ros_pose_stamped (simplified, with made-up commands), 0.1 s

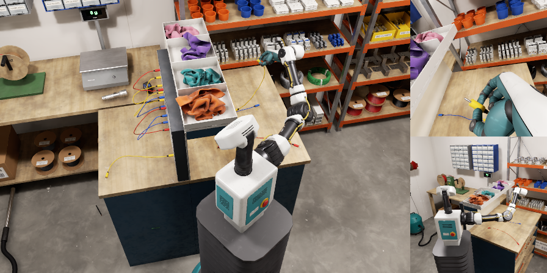R 475 -632 421, 45 64 -63, 74 -66 -14, 1, tips 18 35 106, 19 57 108, 7 45 63, -10 42 56, -22 42 51. Base. Camera -605 689 1691, 51 -44 -73, -68 -74 -3
pose: {position: {x: 0.4748, y: -0.6324, z: 0.4210}, orientation: {x: -0.836, y: -0.340, z: -0.361, w: 0.234}}
gripper: {position: 0.0007}
thumb: {thumb_x: 0.0181, thumb_y: 0.0352, thumb_z: 0.1056}
index: {index_x: 0.0186, index_y: 0.0565, index_z: 0.1075}
middle: {middle_x: 0.0067, middle_y: 0.0451, middle_z: 0.0625}
ring: {ring_x: -0.0103, ring_y: 0.0421, ring_z: 0.0560}
little: {little_x: -0.0218, little_y: 0.0416, little_z: 0.0511}
base: {forward: 0.0000, left: 0.0000, turn_left: 0.000}

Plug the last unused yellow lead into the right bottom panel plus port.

pose: {position: {x: 0.4553, y: -0.6486, z: 0.4558}, orientation: {x: -0.838, y: -0.341, z: -0.369, w: 0.214}}
gripper: {position: 0.0001}
thumb: {thumb_x: 0.0195, thumb_y: 0.0472, thumb_z: 0.0997}
index: {index_x: 0.0210, index_y: 0.0446, index_z: 0.1004}
middle: {middle_x: 0.0067, middle_y: 0.0446, middle_z: 0.0628}
ring: {ring_x: -0.0106, ring_y: 0.0423, ring_z: 0.0557}
little: {little_x: -0.0213, little_y: 0.0409, little_z: 0.0513}
base: {forward: -0.0001, left: -0.0002, turn_left: 0.000}
